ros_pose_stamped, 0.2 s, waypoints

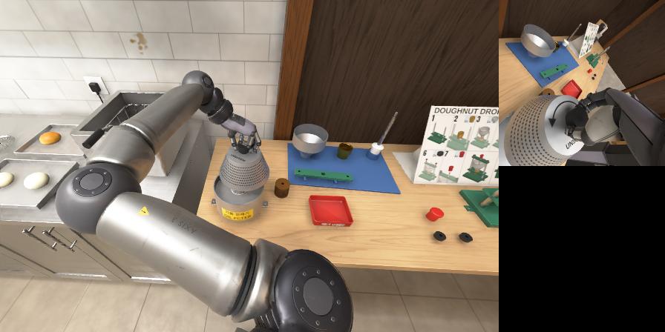R 324 -459 270, 0 0 -100, -90 -43 0, 28, tips 13 18 104, 20 59 105, 4 58 105, -9 36 47. Base. Head -61 45. Camera 91 -73 647, 35 -62 -71, -87 -49 0
pose: {position: {x: 0.3244, y: -0.4586, z: 0.2697}, orientation: {x: 0.846, y: -0.533, z: -0.001, w: 0.002}}
gripper: {position: 0.0280}
thumb: {thumb_x: 0.0131, thumb_y: 0.0176, thumb_z: 0.1043}
index: {index_x: 0.0200, index_y: 0.0586, index_z: 0.1051}
middle: {middle_x: 0.0043, middle_y: 0.0579, middle_z: 0.1052}
ring: {ring_x: -0.0091, ring_y: 0.0359, ring_z: 0.0465}
base: {forward: 0.0000, left: 0.0000, turn_left: 0.000}
head: {pan: -1.059, tilt: 0.784}

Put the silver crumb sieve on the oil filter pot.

pose: {position: {x: 0.3433, y: -0.4487, z: 0.2506}, orientation: {x: 0.847, y: -0.532, z: 0.000, w: 0.000}}
gripper: {position: 0.0132}
thumb: {thumb_x: 0.0159, thumb_y: 0.0482, thumb_z: 0.0928}
index: {index_x: 0.0181, index_y: 0.0432, index_z: 0.1001}
middle: {middle_x: 0.0050, middle_y: 0.0434, middle_z: 0.0995}
ring: {ring_x: -0.0091, ring_y: 0.0360, ring_z: 0.0465}
base: {forward: -0.0002, left: 0.0001, turn_left: 0.000}
